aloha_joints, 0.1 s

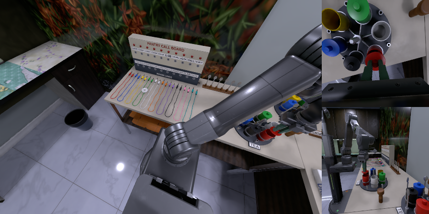R joints 53 46 73 0 61 -41, 349 -493 139, 0 0 -100, -21 -98 0, 14. Torso joints 469. Base. Camera -103 24 699, 53 21 -82, 37 -93 0
[0.926, 0.808, 1.273, 0.001, 1.061, -0.711, 0.13, 0.469, 0.000, 0.000, 0.000]

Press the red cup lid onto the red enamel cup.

[0.925, 0.835, 1.291, 0.001, 1.016, -0.711, 0.08, 0.469, 0.000, 0.000, 0.000]
